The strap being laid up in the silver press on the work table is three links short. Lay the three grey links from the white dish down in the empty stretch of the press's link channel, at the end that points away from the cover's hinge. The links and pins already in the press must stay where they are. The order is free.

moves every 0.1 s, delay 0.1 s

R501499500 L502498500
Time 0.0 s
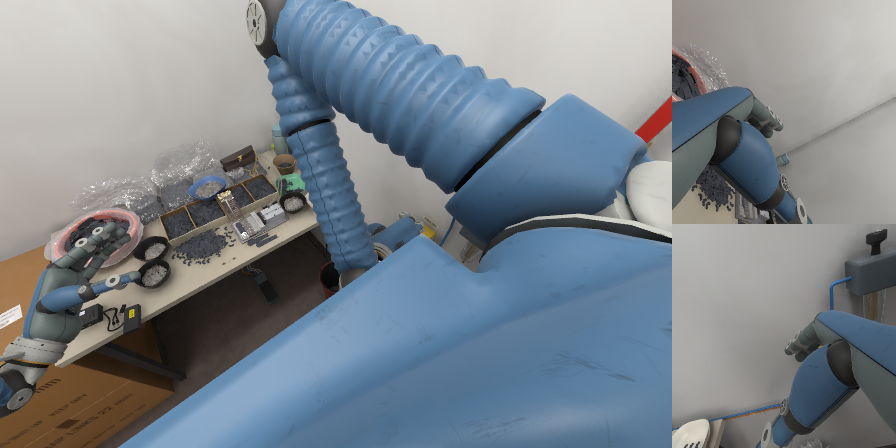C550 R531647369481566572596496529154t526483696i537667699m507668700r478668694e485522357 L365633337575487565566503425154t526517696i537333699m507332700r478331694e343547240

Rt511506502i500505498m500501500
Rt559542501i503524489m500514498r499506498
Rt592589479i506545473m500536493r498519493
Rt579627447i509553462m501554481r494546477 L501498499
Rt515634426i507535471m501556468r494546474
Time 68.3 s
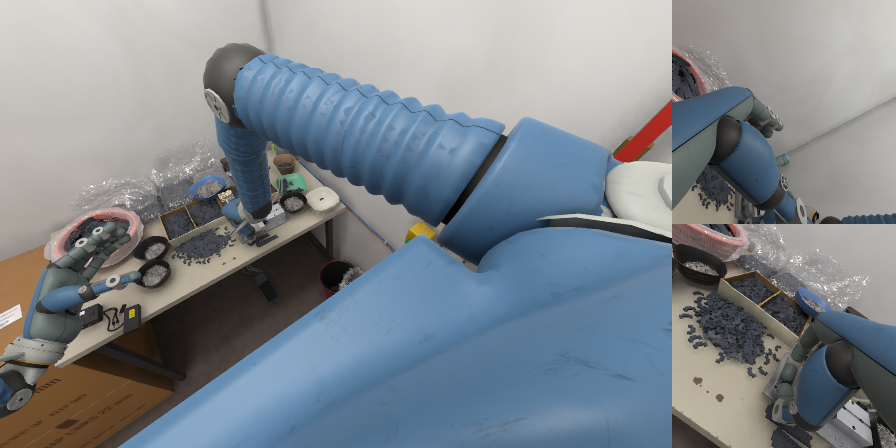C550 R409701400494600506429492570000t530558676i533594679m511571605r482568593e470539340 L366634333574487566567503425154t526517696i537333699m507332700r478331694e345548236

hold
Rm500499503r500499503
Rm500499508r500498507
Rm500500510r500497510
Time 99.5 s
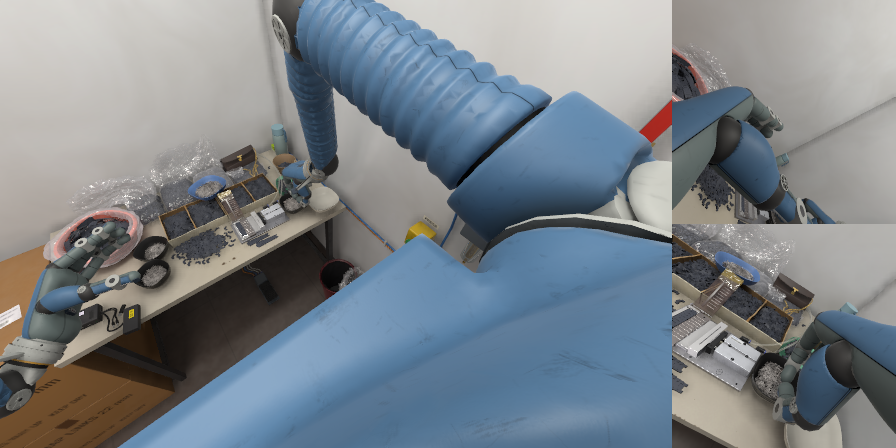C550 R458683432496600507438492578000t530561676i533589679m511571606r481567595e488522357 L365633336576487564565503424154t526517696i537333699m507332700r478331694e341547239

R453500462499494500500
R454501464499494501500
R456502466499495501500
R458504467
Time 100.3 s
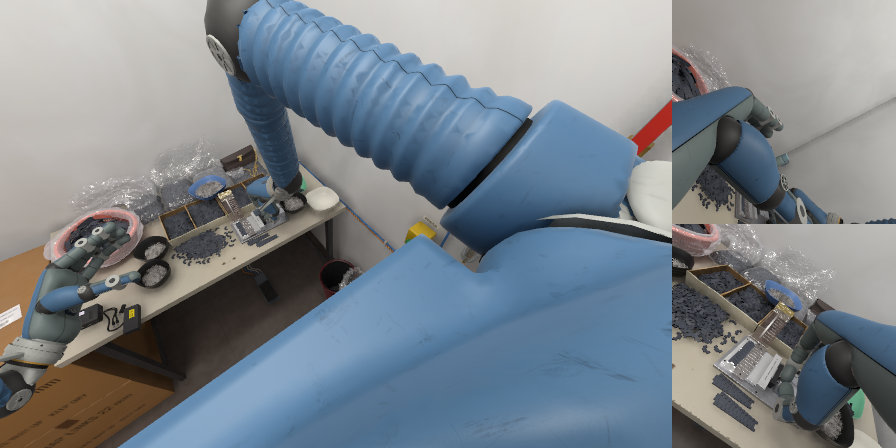C550 R430687409495600505430493571000t530561676i533589679m511571608r481567596e474525342 L366634332574487566567503425154t526517696i537333699m507332700r478331694e345548235

R470508476e496512498
R475506479e498511500
R479505483e501510503
R488502489e502510505
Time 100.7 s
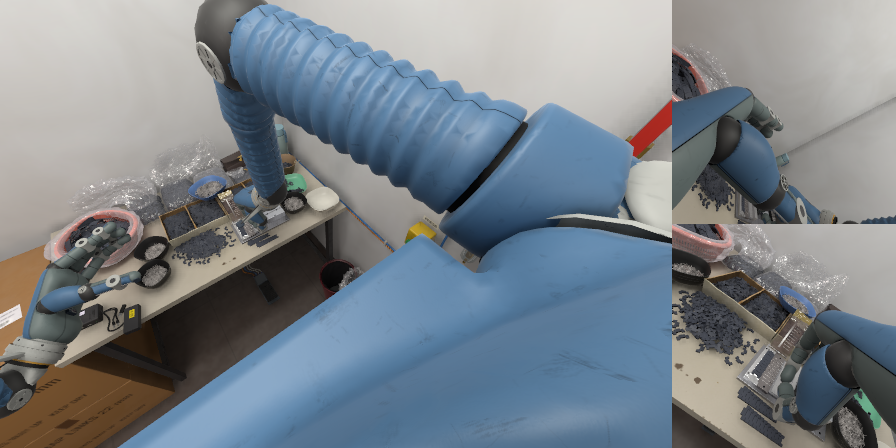C550 R421690402496600506430493571000t530561676i533589679m511571608r481567596e472527340 L366634333574487566567503425154t526517696i537333699m507332700r478331694e345548235

Re503509506
R499499498
hold
hold
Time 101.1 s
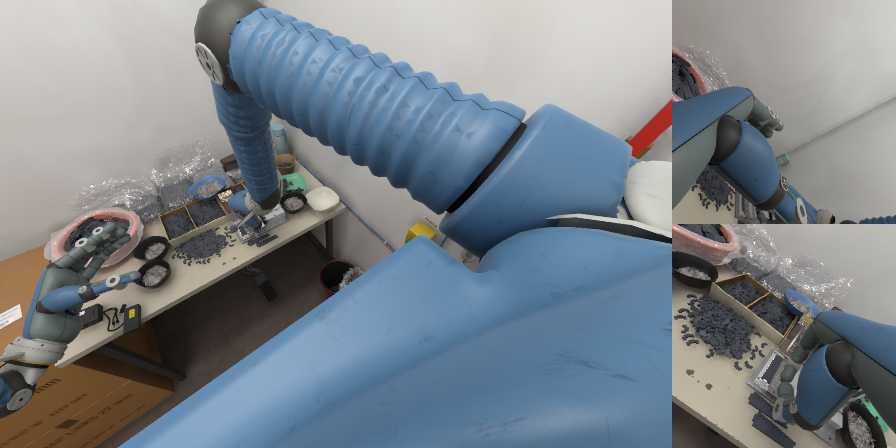C550 R418691400495600506430493571000t530561676i533589679m511571608r481567596e473527341 L366634333574487566567503425154t526517696i537333699m507332700r478331694e345548236

hold
hold
hold
R503499500
hold
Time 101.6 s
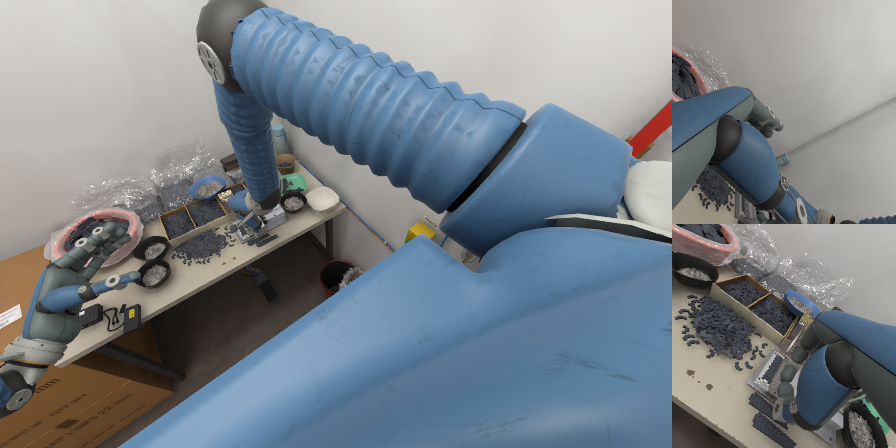C550 R418691400495600505430493571000t530561676i533589679m511571608r481567596e473527341 L366634332574487566567503425154t526517696i537333699m507332700r478331694e345548235

hold
hold
R501498500
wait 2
R494504498t500503499i501497498m500500499r500500499
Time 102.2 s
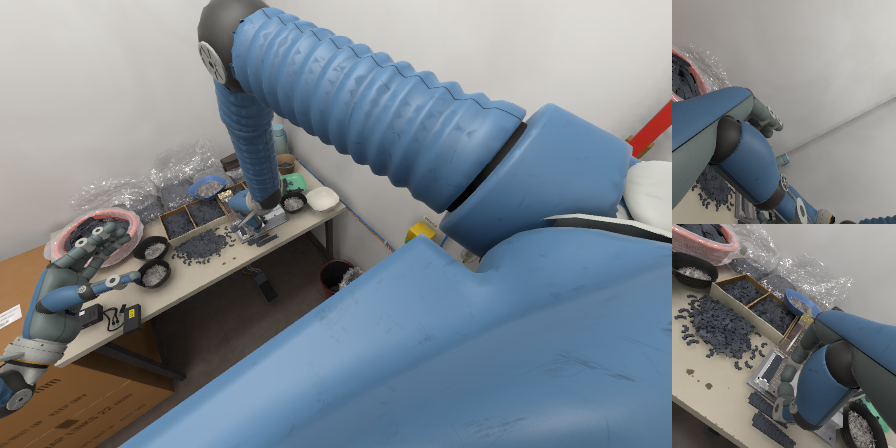C550 R419691400495600505430493571000t530561676i533589679m511571608r481567596e473527341 L366634333574487566567503425154t526517696i537333699m507332700r478331694e345548235

R488510497m500500498r500501498
R481517495501499500500m500500497e496528500
R479519494r500501498e497530501
R482517495m500500498e497530501
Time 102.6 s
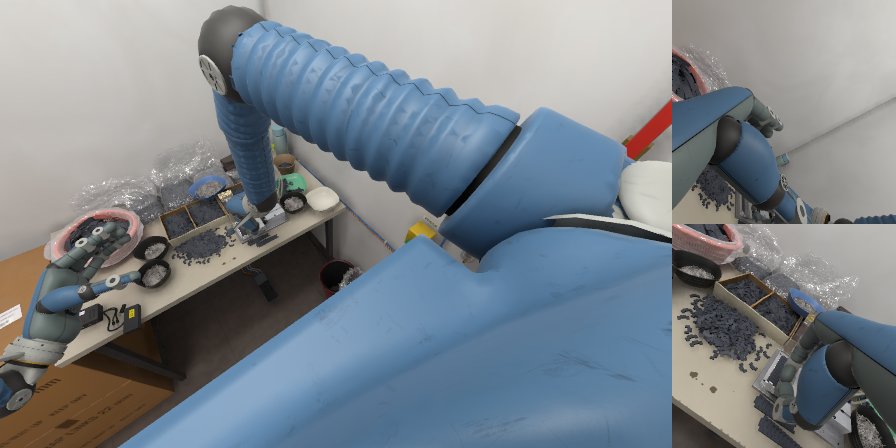C550 R413696399495600505429493570000t530561676i533589678m511571605r481568594e472532341 L366634333574487566567503425154t526517696i537333699m507332700r478331694e345548236

R489515497e498527501
R495509498e500520502
Re501515503
hold
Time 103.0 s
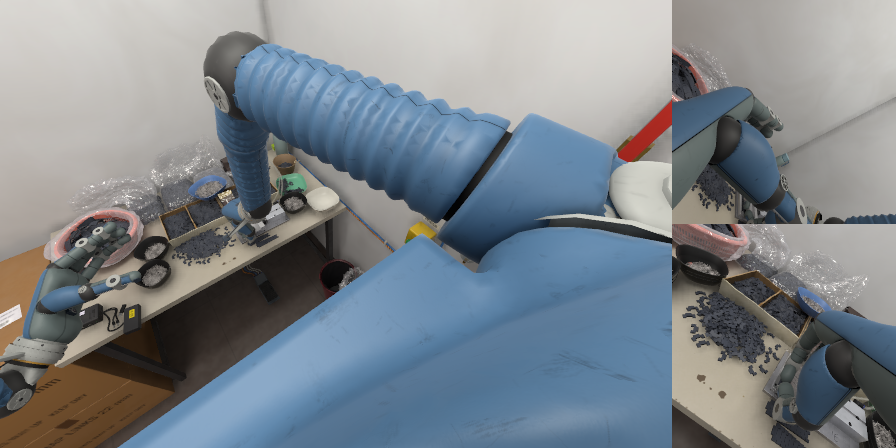C550 R411700398496600506429493570000t530561676i533589678m511571604r481568593e471536341 L367634333574487566567503425154t526517696i537333699m507332700r478331694e345548236

R501499500500500501500
hold
hold
hold
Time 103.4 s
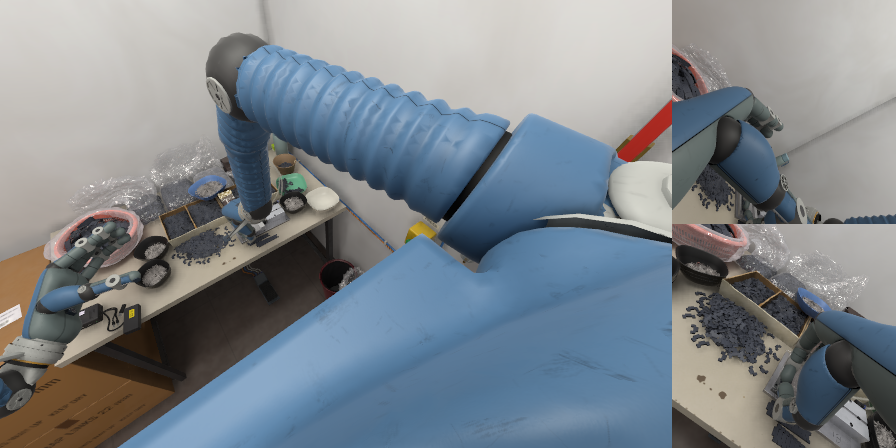C550 R410700399495600506429492570000t530561676i533589678m511571604r481568593e472537341 L366634333574487566567503425154t526517696i537333699m507332700r478331694e345548235

R502498499
hold
hold
R502499500
R502500500
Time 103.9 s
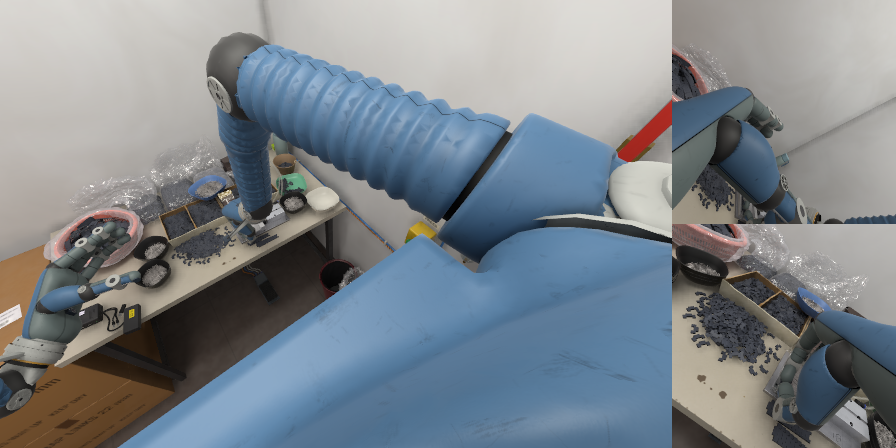C550 R411700398495600506429492570000t530561676i533589678m511571604r481568593e472537341 L366634332574487566567503425154t526517696i537333699m507332700r478331694e345548235

R502501500
hold
R502500500
hold
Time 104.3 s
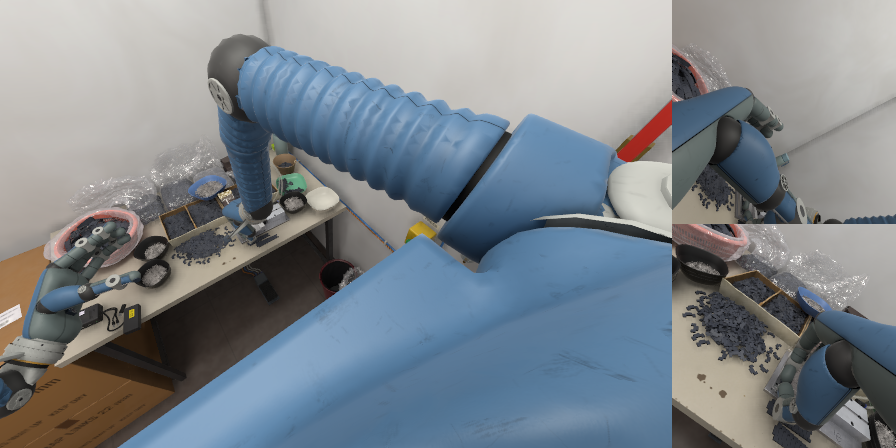C550 R411701399495600506429492570000t530561676i533589678m511571604r481568593e472537342 L366634333574487566567503425154t526517696i537333699m507332700r478331694e345548235

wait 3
R501498499
hold
hold
R501498499
hold
hold
R500498499
hold
hold
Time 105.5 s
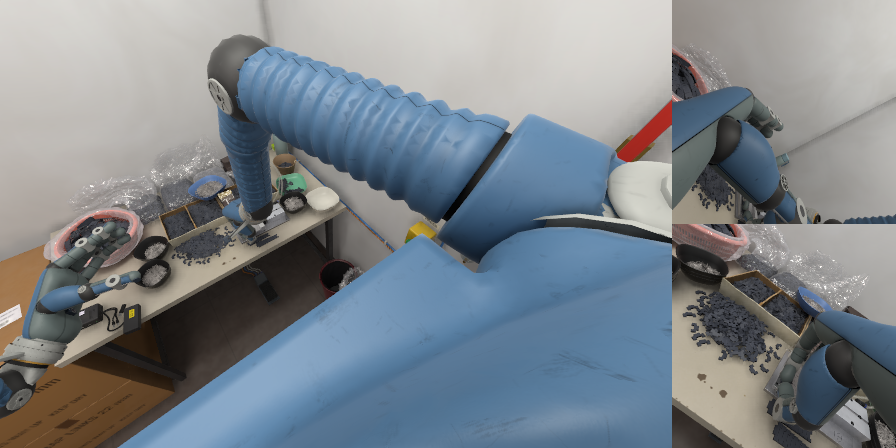C550 R411701398495600506429492570000t530561676i533589678m511571604r481568593e472537341 L366634333574487566567503425154t526517696i537333699m507332700r478331694e345548235

hold
R501498500
hold
hold
hold
R502499500
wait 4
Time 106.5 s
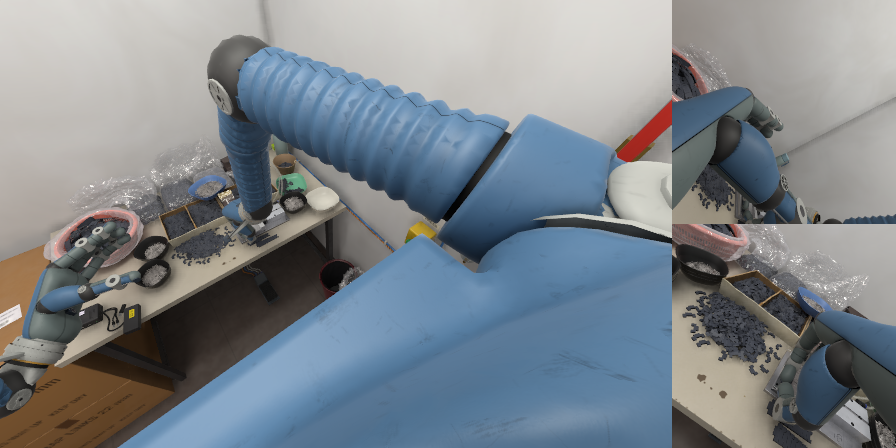C550 R410701399495600506429492570000t530561676i533589678m511571604r481568593e472538341 L366634333574487566567503425154t526517696i537333699m507332700r478331694e345548235

hold
Rt500502499i500498499
Rt500500499i500499500
Rt500498500i500502500
R501498500t500497500i500503500
Rt500496501i499505500m500500502r500499501
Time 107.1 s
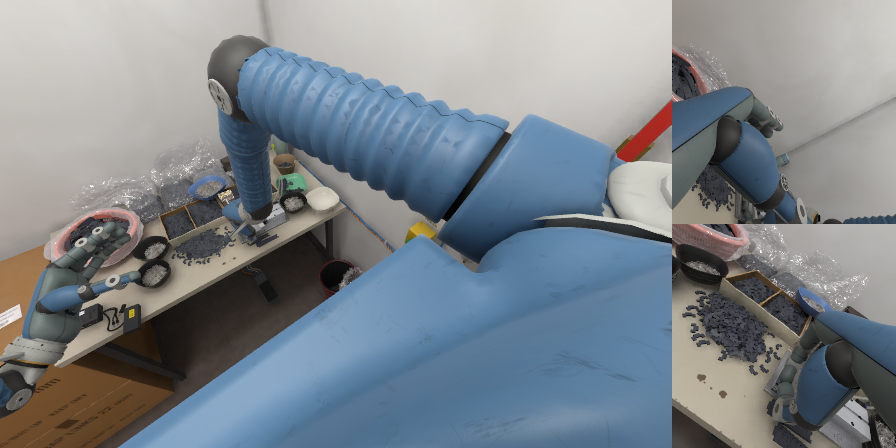C550 R410701399495600506429492570000t530560675i533589678m511571604r481568593e472538341 L366634333574487566567503425154t526517696i537333699m507332700r478331694e345548235

Rt500497500i499504500m500499508r500498507
Rm500500510r500497510
Rt500499500m500500504r500499509
Rm499500504r500499506
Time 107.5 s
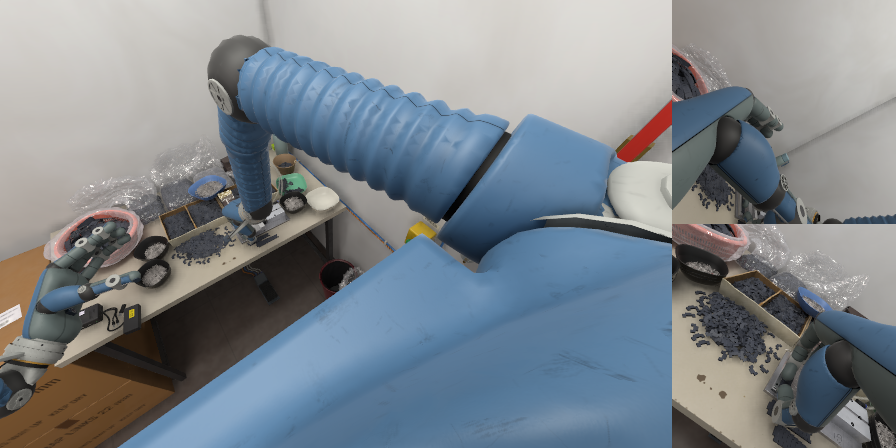C550 R410701399495600506429492570000t529556676i532594678m511570612r481565600e472538341 L366634333574487566567503425154t526517696i537333699m507332700r478331694e345548235

Rm499500504
hold
Rm500500504r500500501
Rm500500503
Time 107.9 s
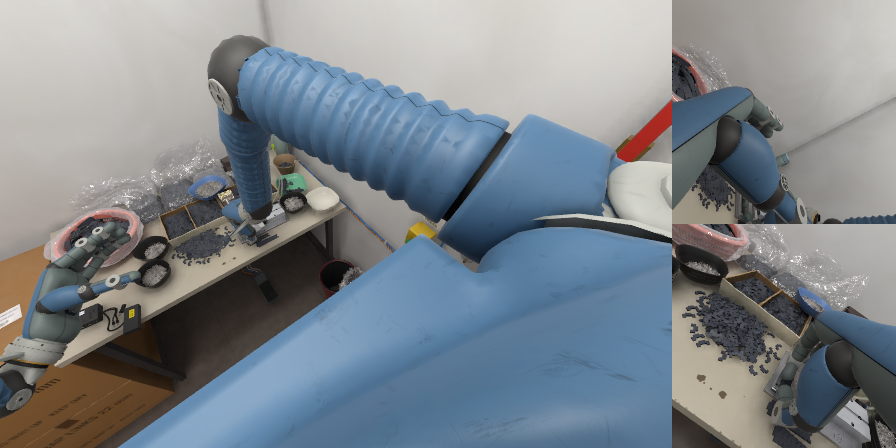C550 R410700399495600506429492570001t529556676i532594678m511570618r481565606e472538341 L366634333574487566567503425154t526517696i537333699m507332700r478331694e345548235

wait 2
R502494500m500500501
R504489500
R508483501501502501500
R513479501501504501500
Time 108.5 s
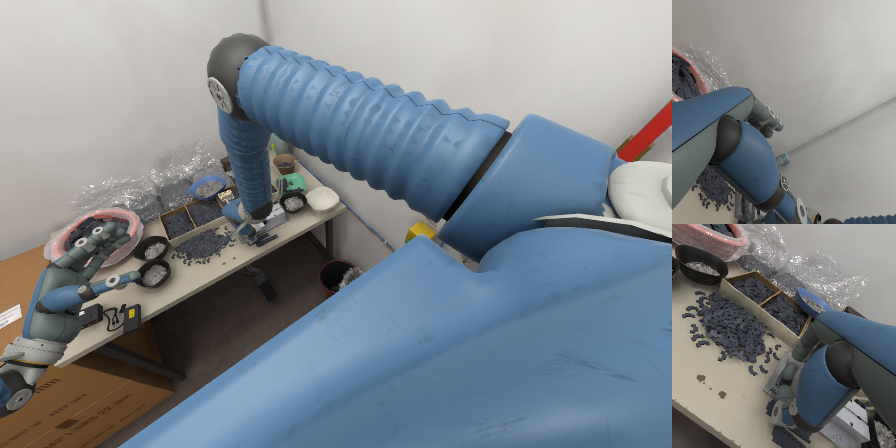C550 R411700399495600506429492570000t529556676i532594678m511570619r481565606e472537341 L366634333574487566567503425154t526517696i537333699m507332700r478331694e345548235

R518476502501505501500e505483504
R520476502501506501500
R519478502501505501500
R516483502
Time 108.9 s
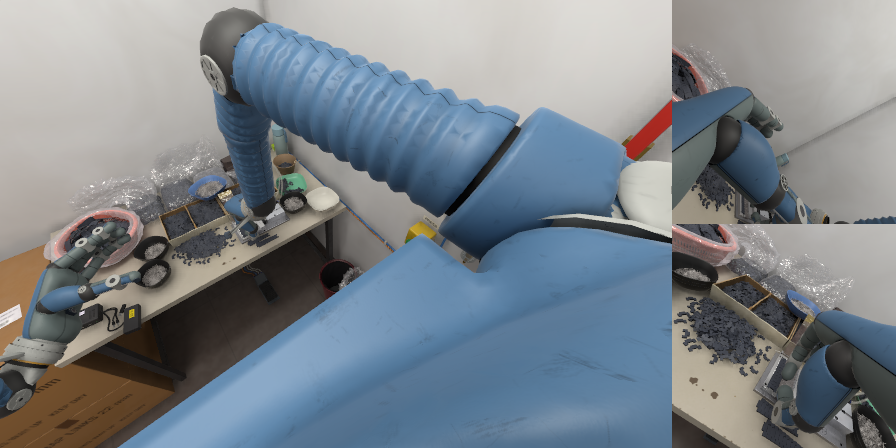C550 R415693399493599508433490573000t529556676i532594678m511570619r481565606e473530341 L366634332574487566567503425154t526517696i537333699m507332700r478331694e345548236

R511489501500502500500
hold
hold
hold
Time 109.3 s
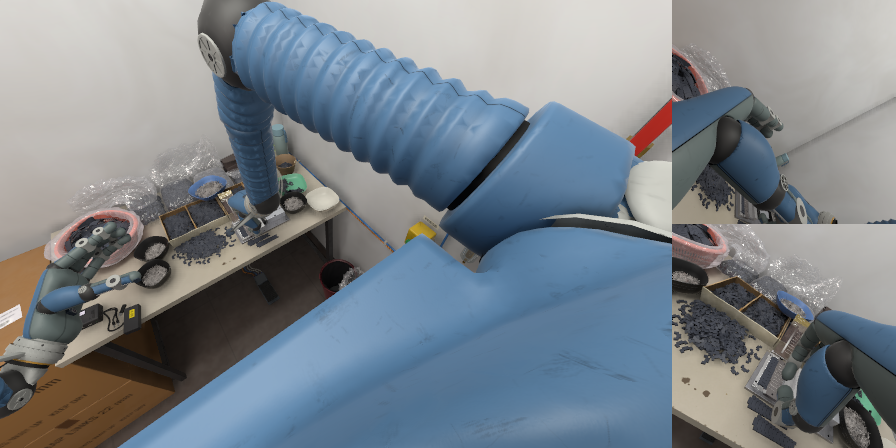C550 R418689400493599509435489575000t529556676i532594678m511570619r481565606e473526342 L366634333574487566567503425154t526517696i537333699m507332700r478331694e345548236

hold
R502491499502502502500t500492500i499508500e502500502
R503484498505503504500t500483500i498516500e504497504
R504473495508504506500t499480508i495523513e508488506
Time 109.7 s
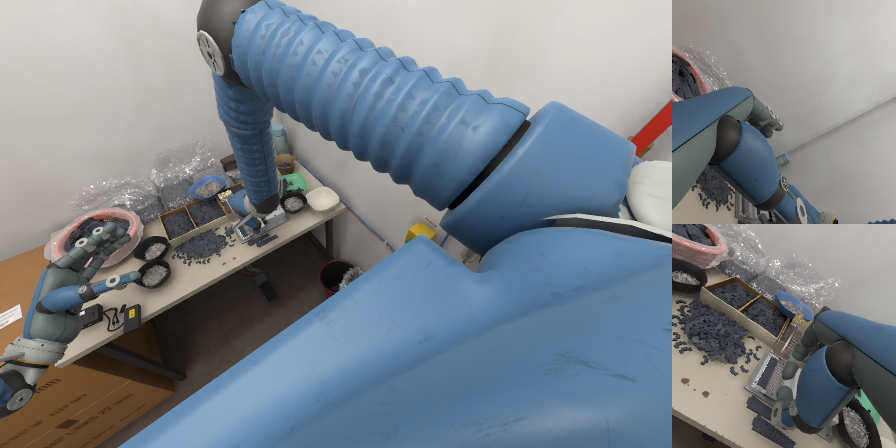C550 R418688400493599510436488576007t529552676i532599678m511570620r481565606e474525341 L366634333574487566567503425154t526517696i537333699m507332700r478331694e345548235

R505465491510505508500t498479519i495525521e508485505
R507460488512505509500t501477519i497521516e512485509
R509459484513504511500t500482511e510487507
R511460481515502512500t499490504i500508502e505492503
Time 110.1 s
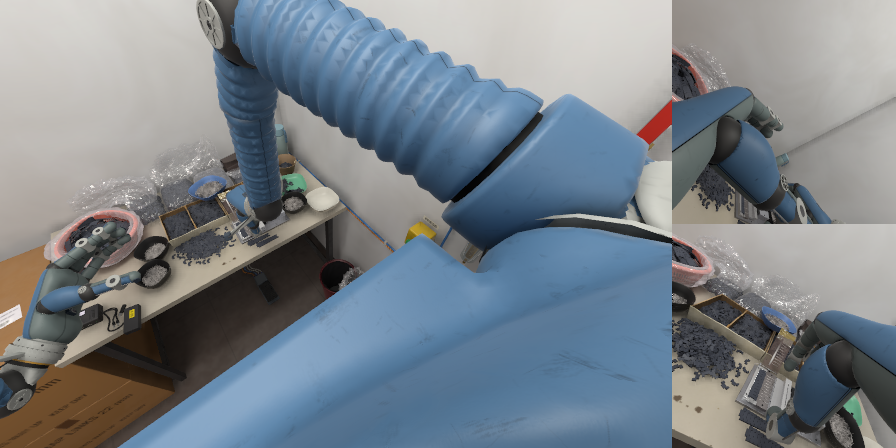C550 R419678398485596522442473577052t529522696i527630698m511570620r481565606e476519342 L366634332574487566566503425154t526517696i537333699m507332700r478331694e345548235

R513461478516500512500t499494501e506499506
R513463476517500512500e507507510
R513464475516500512500t499498500
R513468478514500511500
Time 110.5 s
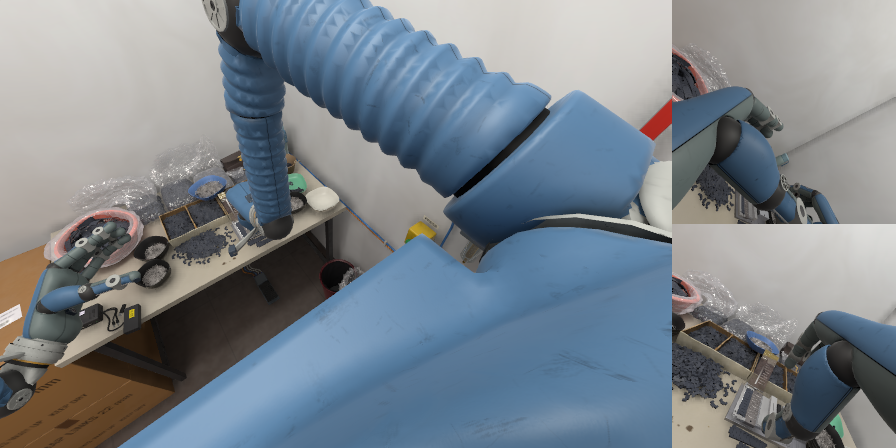C550 R422664396474588539448453571063t528514698i526636700m511570620r481565606e477515347 L366633337575487565565503424154t526517696i537333699m507332700r478331694e343547240

R512473481512499510500
R509479485510499508500
R507484489507499506500
R504490493504500504500
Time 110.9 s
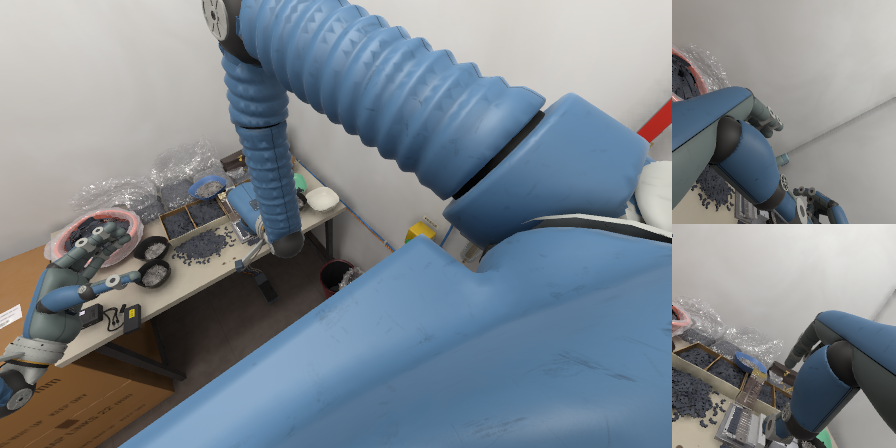C550 R425655391465579550454439564063t527514698i526636700m511570620r481565606e476518347 L366633337575487565566503424154t526517696i537333699m507332700r478331694e343547241

R503494496502500502500
hold
hold
hold
